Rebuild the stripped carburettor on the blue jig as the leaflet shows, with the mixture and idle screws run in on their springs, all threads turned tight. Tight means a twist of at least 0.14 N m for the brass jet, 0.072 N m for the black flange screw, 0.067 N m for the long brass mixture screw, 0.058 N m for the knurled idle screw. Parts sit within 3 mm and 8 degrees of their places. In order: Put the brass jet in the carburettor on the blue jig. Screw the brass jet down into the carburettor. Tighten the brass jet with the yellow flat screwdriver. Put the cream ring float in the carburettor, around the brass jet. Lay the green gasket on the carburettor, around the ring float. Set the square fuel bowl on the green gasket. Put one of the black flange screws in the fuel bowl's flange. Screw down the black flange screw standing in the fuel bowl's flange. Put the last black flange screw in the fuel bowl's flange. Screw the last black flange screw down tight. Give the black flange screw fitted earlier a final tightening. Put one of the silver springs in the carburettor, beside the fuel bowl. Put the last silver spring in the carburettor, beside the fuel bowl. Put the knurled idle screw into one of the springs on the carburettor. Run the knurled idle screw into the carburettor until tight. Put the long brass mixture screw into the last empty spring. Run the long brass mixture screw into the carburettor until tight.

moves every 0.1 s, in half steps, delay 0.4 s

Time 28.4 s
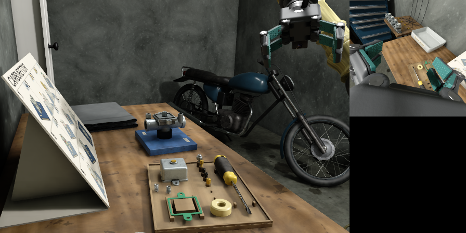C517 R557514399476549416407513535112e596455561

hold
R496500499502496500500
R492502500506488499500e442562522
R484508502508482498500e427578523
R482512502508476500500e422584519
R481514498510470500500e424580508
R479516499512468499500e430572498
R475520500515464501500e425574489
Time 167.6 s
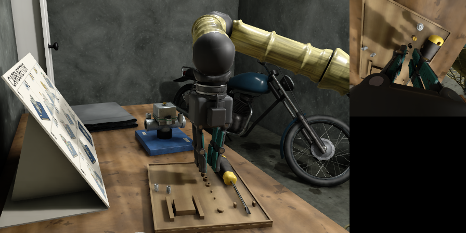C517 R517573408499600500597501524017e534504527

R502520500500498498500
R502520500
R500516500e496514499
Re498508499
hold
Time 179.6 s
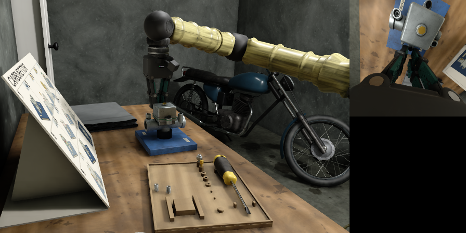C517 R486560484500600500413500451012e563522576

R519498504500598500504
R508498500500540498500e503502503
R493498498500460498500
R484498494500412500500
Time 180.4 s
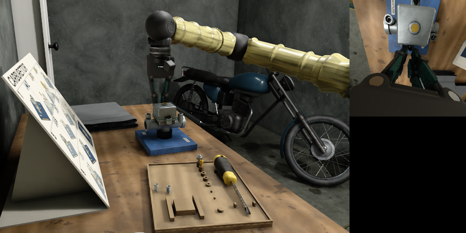C517 R487560485500600500403500475012e563522577

R518500506500596500500
R519500504500600500500
R515500501500568500510e511498510
R500500498500492500504e498508500
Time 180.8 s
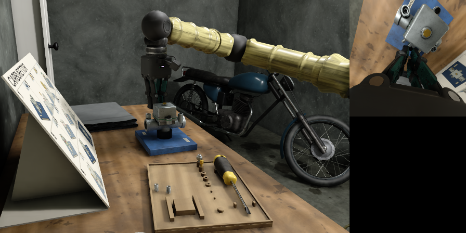C517 R485560484500600500416500445008e561523575

R487500497500428500500e490508492
R482500494500402500500e487506489
R483500490502398500488e485508487
R492498494502450500500
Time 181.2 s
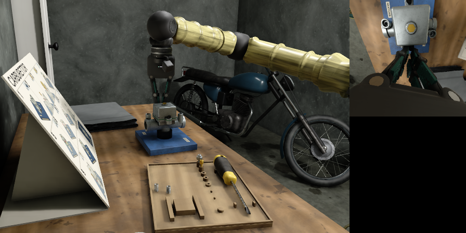C517 R488560485499600500400499499008e564521577

R505498503500534500500
R516498506499586502500
R520498506500600500500e515492513
R519498504500592500510e511500510
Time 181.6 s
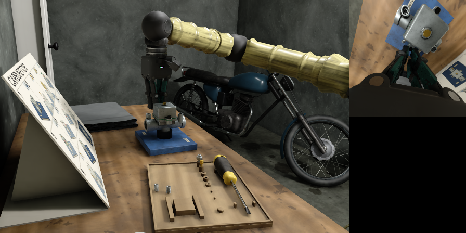C517 R485560483500600500423500436008e561523575

R506498501500524500504e503502503
R489498498500448500500
R482500494501408498500
R481502490502398500500e485508487
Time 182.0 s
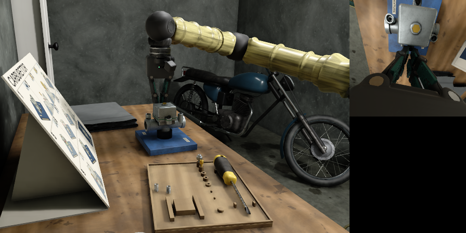C517 R488560485500600500401500490008e563521577

R487500491500422500488e487512491
R502500500500500500500
R512498507500570500500
R518498508500598500500
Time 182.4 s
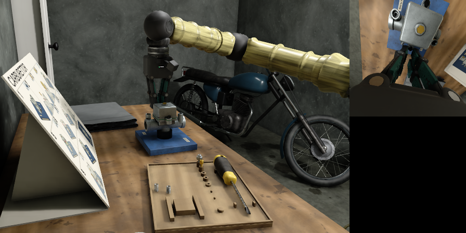C517 R486560484500600500411500454012e563522576

R519498504500602500500e513492509
R513498501500558500510e508498506
R496498499500476500504e498504499
R485498497500420500500
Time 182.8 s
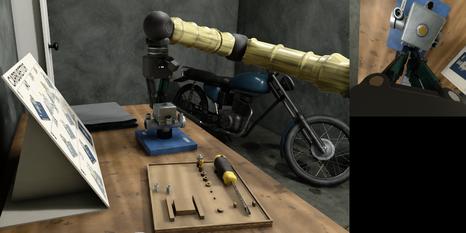C517 R486560484500600500407500464008e562522576

R482500492500400500500
R485500489502402500488e485512489
R495500495502466500500e493508496
R509500504500548500500
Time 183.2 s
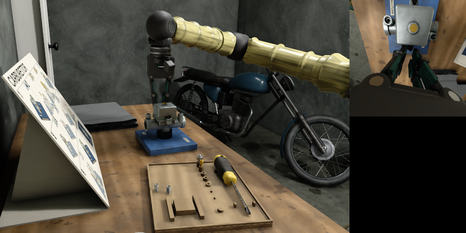C517 R487560485500600500402500479012e564522577

R518500506499592502500
R520500506500602500500
R517500502500582498510e508498506
R502500500500508498504e498506499
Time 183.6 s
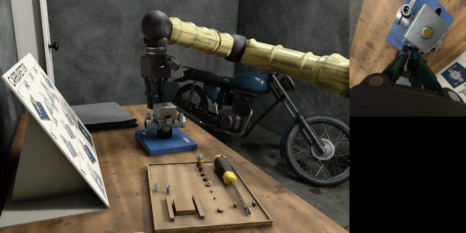C517 R485560484500600500419500442008e561523575

R489500496500436500500e492504494
R482500492502404500500e485506487
R483498490502398500500e485506487
R490500492500436500482e490508492
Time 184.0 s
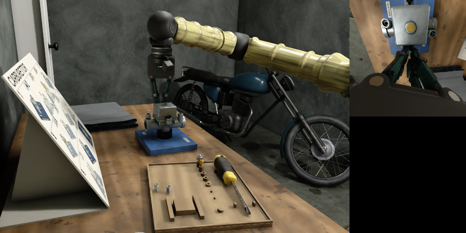C517 R488560485500600500400500499011e564521577

R502498501500518500500
R514498507500578500500
R518500506500598500500
R519500504500600500504e513496511
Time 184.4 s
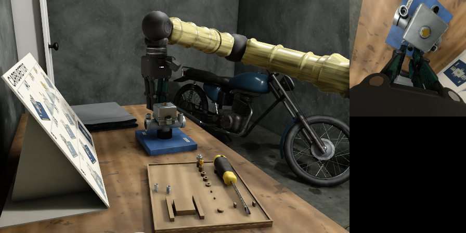C517 R485560484500600500422500438018e562523575

R515500501500570500500
R506500501500530500500
R502500500
hold
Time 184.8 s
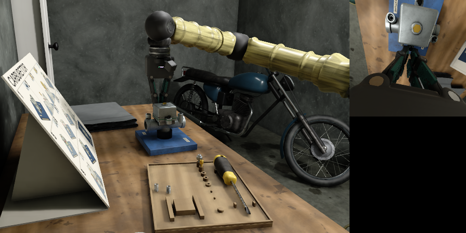C517 R488560485500600500401500486008e563521576

R500500498500500500500
hold
hold
R493498498500458500500
R485498497502418500500
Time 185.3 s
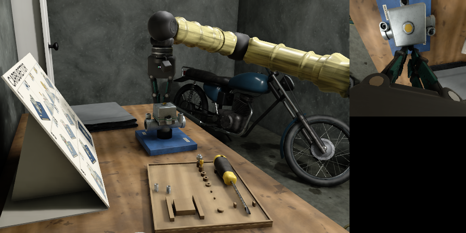C517 R489560485500600500400500509012e564521577

R480500494502402500500e485508487
R483500490502400500500e482512486
R490500492500430500488
R502498500500508500500
R514498507500574500500
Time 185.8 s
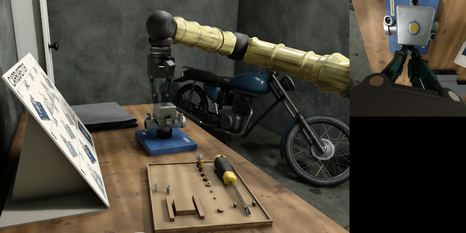C517 R487560485500600500402500479012e563521577

R518498506500598500500e515492513
R519498504500600500505e513496511
R510498500500548500504
R493498498500468500500
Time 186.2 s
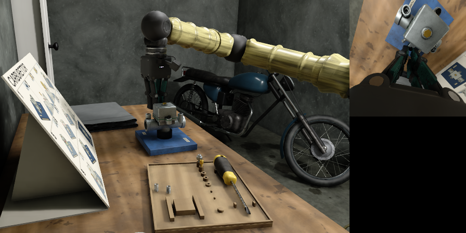C517 R485560484501600500422500437008e561523575

R483500496500416500500
R482500492502400500500e485512489
R486500491502406500488
R497500497500474500500
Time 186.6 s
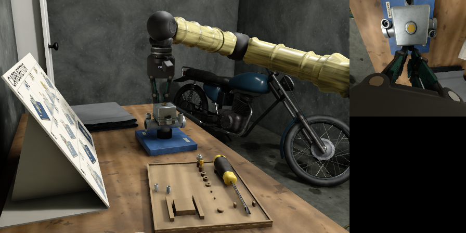C517 R488560485500600500400500498013e564521577

R509498504500554500500
R516498508500594500500
R520498506500602500500e515494513
R515498503500576500510e511500510
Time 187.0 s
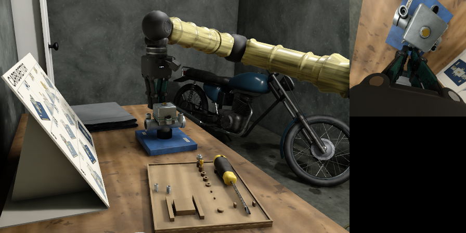C517 R485560484500600500422500437008e561523575

R500498500500500500504e500506502
R487498497500434500500
R482500492500404500500
R483500490502398500500
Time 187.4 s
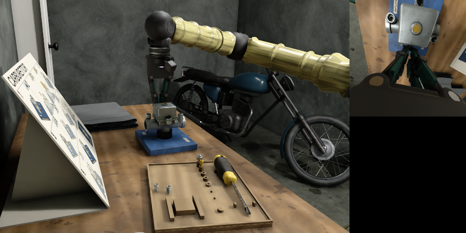C517 R487560485500600500403500477008e563521577

R492500494502442500488
R506500501500526500500e503504503
R514500507498582500500
R520500506500600500500
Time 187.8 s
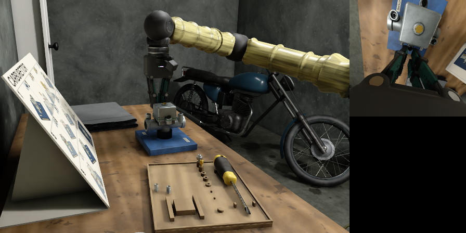C517 R486560484500600500409500458012e562522576

R519500504500596500504e513496511
R508500500500532500500
R491500498500454500500
R482498494502410500500
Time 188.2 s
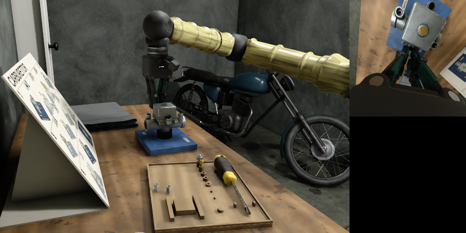C517 R486560484500600500408500461008e563522576

R481498490502398500500e485506487
R486500491500416500488e485510487
R500502498500492500500e498504499
R512498505500566500500e511498510
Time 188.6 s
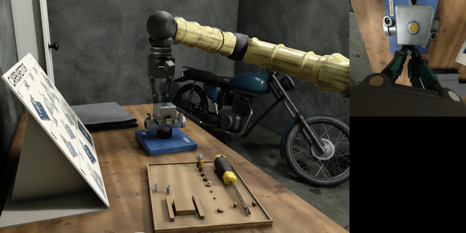C517 R487560485500600500402500482012e563522577

R518498506500596500500
R519498504500600500500
R513498501500562500510
R498498499500484500504
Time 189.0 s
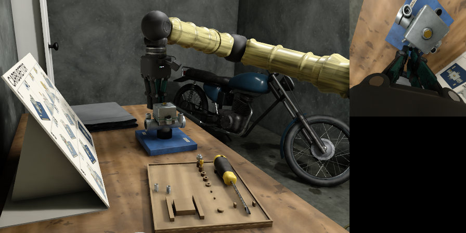C517 R485560484500600500420500440008e561523575

R485498497500424500500e490512494
R482500492500402500500e485514489
R483502490502400500488e485508487
R495498495502458500500e492502494
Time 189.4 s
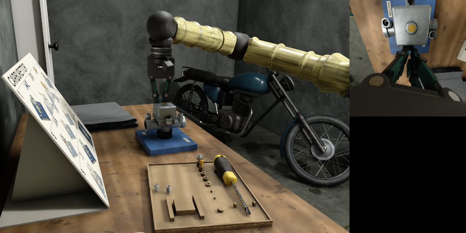C517 R488560485500600500400500498011e564521577

R507498502500540500500
R516498508498590500500
R520498506500600500500
R517498502500586500510e510496508
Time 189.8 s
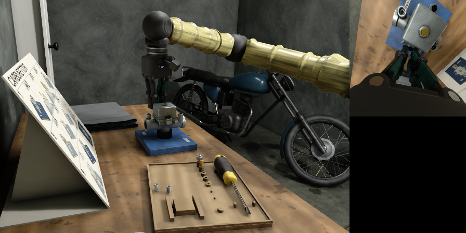C517 R485560484500600500416500446009e561523575

R504498499500518500504e503504503
R489498498500444500500
R482500494502406500500
R483500490502398500500e482510486
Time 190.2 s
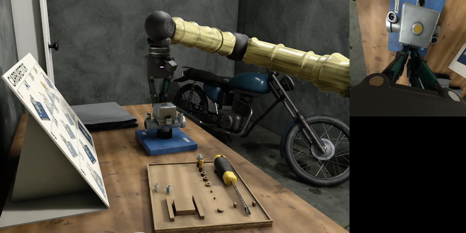C517 R487560485500600500402500483008e563521577

R488500493502428500488
R502500500500508500500
R512500507500574500500
R518500508500600500500
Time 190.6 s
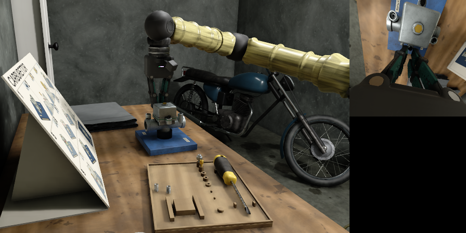C517 R486560484500600500408500461012e563522576

R520498506500600500505e513498511
R511498502500548500504e505504505
R494498499500468500500
R485500495500416500500
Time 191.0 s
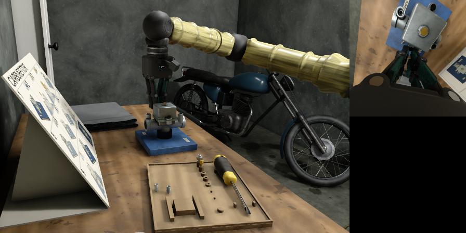C517 R486560484500600500409500457008e562522576

R481500490502400500500
R485500489502408500488e482510486
R497500497500476500500
R509500504500554500500
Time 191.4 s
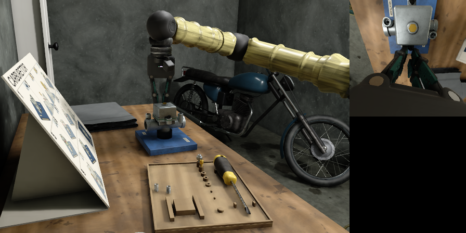C517 R488560485500600500401500485012e563522577

R516500508500594500500
R520500506500602500500e515494513
R515500503500576500510e508498506
R502500500500502500504e500500500
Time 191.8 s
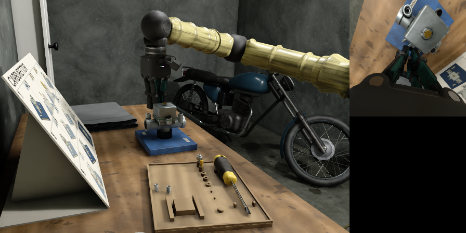C517 R485560484500600500422500438008e561523575

R487500497500434500500e493508496
R482498492500404500500
R483500490502396500500
R490498494502444500488
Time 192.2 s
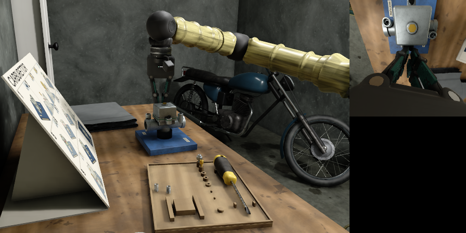C517 R488560485500600500400500498008e564522577

R504498501500526500500
R514498507498582500500e513502513
R520498506500600500500
R519498504500596500504
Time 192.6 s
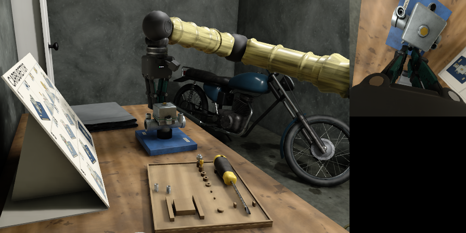C517 R485560484500600500420500441012e561523575

R506498501500532500500
R491498498500454500500
R482500494500410500500e487510491
R483500490502400500500e482512486
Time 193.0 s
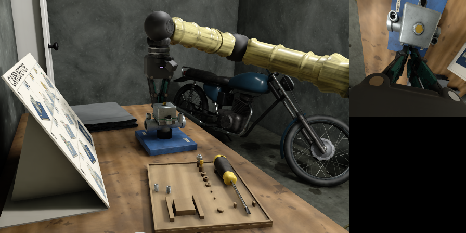C517 R487560485500600500405500470008e563522576

R487500491502418500488e485508487
R500498498500490500500e498504499
R512498505500566500500
R518498506500596500500
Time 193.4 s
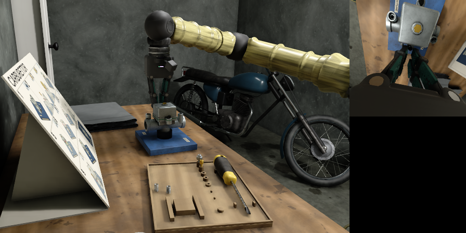C517 R486560484500600500407500464012e563522576

R519498504500600500500
R513498501500562500504
R498498499500484500500e498504499
R487498497500426500500
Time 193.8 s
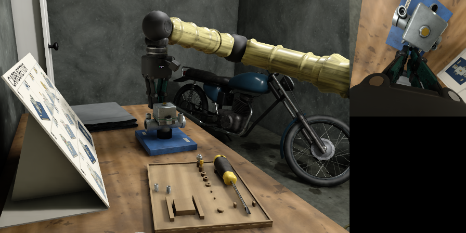C517 R486560484500600500411500454008e562523575

R482500494500404500500
R483500490502400500500e482510486
R487500491502428500500
R495500495500470500500
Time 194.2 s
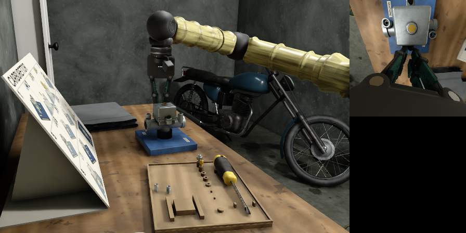C517 R488560485500600500401500489012e564521577

hold
hold
R509500502500542500488
R516502508500584500500
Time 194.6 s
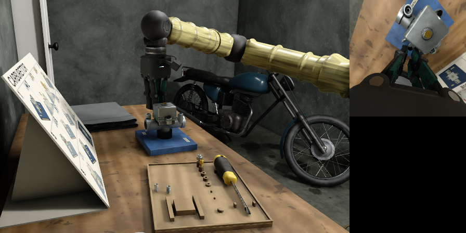C517 R484560483500600500428500431012e561523574

R520500507500600500500e516498515
R520500506500598498500e513498511
R515498503500568498504e508498506
R500498500500492500500
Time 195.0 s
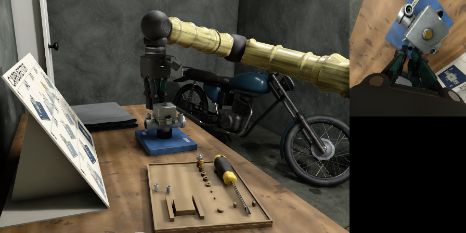C517 R485560484500600500422500438009e561523575

R487500497502428500500
R482500492502402500500
R483500488502398500488e485512489
R492500494500452500500e490508492
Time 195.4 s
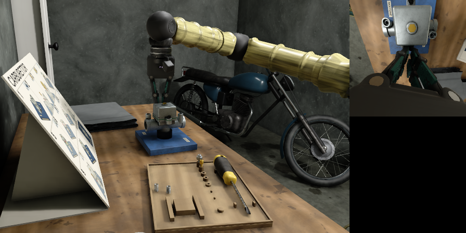C517 R488560485500600500400500498010e564522577

R505500503500534500500e505498505
R516500508500586500500
R520500507500600500500
R519500504500592500504e510496508
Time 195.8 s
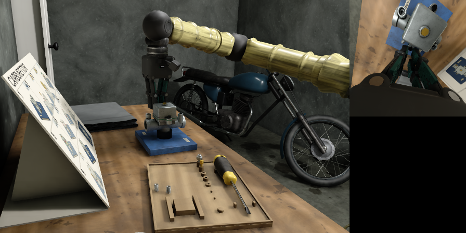C517 R486560484500600500415500447012e561523575

R506500501500526500500
R492500500500450500500
R483500496502410500500
R483498490502400500500e485506487
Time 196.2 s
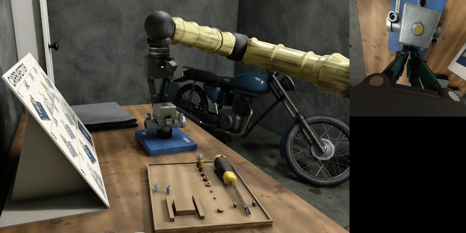C517 R487560485500600500402500480008e563521577

R487500491502422500488e487510491
R500500500500500500500e500506502
R512500507500570500500
R520498507500598500500
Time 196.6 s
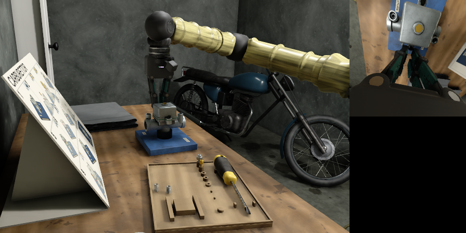C517 R487560485500600500404500472012e563522576

R521498503500600500500
R513498501500556500504
R498498499500478500500e495508497
R485500497500422500500
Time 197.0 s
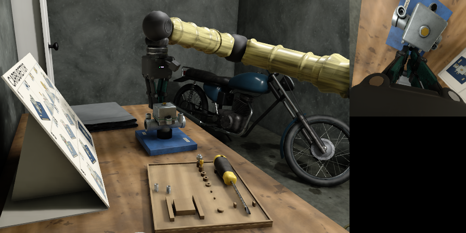C517 R485560484500600500415500448008e562523576

R482500492500400500500
R485500489502402500488
R495500495502466500500e492504494
R509500504500548500500
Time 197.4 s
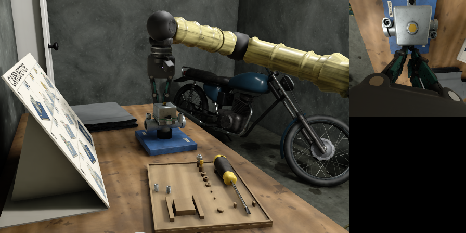C517 R488560485500600500400500494012e563522577

R518500508498592500500
R520498506500600500500e513496511
R517498502500582498510
R504498499500510498504
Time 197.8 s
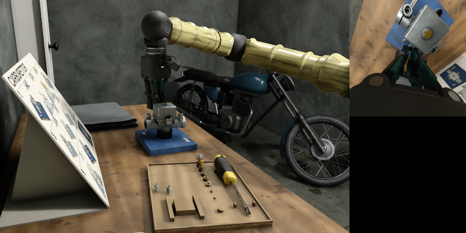C517 R485560483500600500424500435008e561523575

R489500498500438500500
R482500494502404500500e487508491
R483500490502398500500e482510486
R490500492500436500488
